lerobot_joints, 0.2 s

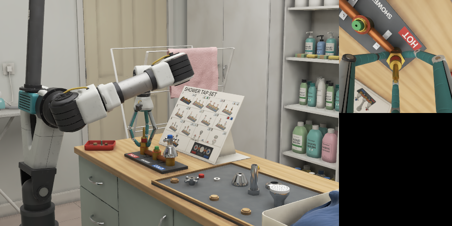R joints 117 20 -107 95 -71 80 148, 491 34 938, 0 0 -100, -22 98 0, 30, tips 0 -21 198, 19 11 199, -18 11 199. Torso joints 272. Base. Camera -575 -1607 1430, 58 79 -18, 81 -59 -1
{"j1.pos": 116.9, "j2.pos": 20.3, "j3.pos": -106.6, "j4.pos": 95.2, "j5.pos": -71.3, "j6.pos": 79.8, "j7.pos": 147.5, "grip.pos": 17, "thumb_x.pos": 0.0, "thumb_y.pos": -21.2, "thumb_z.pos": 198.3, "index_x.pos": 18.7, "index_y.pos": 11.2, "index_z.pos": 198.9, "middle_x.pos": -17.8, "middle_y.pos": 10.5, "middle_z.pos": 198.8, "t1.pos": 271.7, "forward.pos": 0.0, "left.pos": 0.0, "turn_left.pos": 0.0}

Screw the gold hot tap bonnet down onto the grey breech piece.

{"j1.pos": 117.4, "j2.pos": 20.3, "j3.pos": -107.2, "j4.pos": 95.3, "j5.pos": -70.7, "j6.pos": 79.4, "j7.pos": 154.6, "grip.pos": 17, "thumb_x.pos": 0.0, "thumb_y.pos": -22.3, "thumb_z.pos": 198.3, "index_x.pos": 19.9, "index_y.pos": 11.3, "index_z.pos": 198.9, "middle_x.pos": -18.8, "middle_y.pos": 11.1, "middle_z.pos": 198.8, "t1.pos": 271.7, "forward.pos": 0.0, "left.pos": 0.0, "turn_left.pos": 0.0}
